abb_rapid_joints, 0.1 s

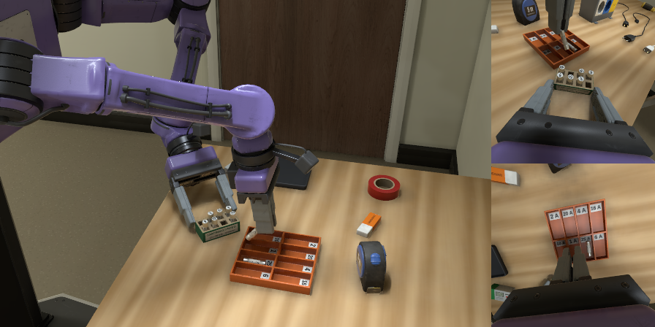R joints 107 -5 48 56 106 73 20, 617 17 870, 14 2 -99, 14 -99 0, 9. L joints 78 55 69 124 -4 37 67, 491 62 821, 63 -55 -54, -66 -75 0, 72. Torso joints 700. Camera 877 -688 1486, -32 77 -55, 93 38 -1
T_ROB_R: MoveAbsJ [107.5,-5.2,48.1,55.6,105.8,72.7,19.8], vmax, fine, tool0;
T_ROB_R: g_MoveTo 8.8;
T_ROB_L: MoveAbsJ [78.3,54.9,68.8,123.8,-4.5,37.0,66.8], vmax, fine, tool0;
T_ROB_L: g_MoveTo 72.5;
Set_torso [699.9];

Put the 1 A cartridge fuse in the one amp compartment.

T_ROB_R: MoveAbsJ [105.8,-5.5,47.8,54.9,105.4,71.4,20.3], vmax, fine, tool0;
T_ROB_R: g_MoveTo 0.0;
T_ROB_L: g_MoveTo 62.5;
